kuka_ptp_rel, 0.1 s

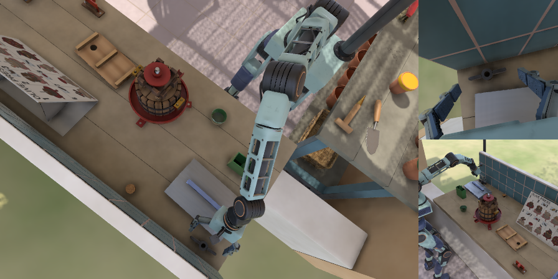R joints -4 72 32 59 119 -34 46, 782 226 71, 49 7 -87, 13 -99 -1, 134. Torso joints 394. Base. Camera 793 37 1019, -29 -6 -96, -66 73 16

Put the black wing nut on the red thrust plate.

PTP_REL {A1 -0.46, A2 2.96, A3 1.04, A4 -4.09, A5 0.44, A6 -0.75, A7 -2.83}
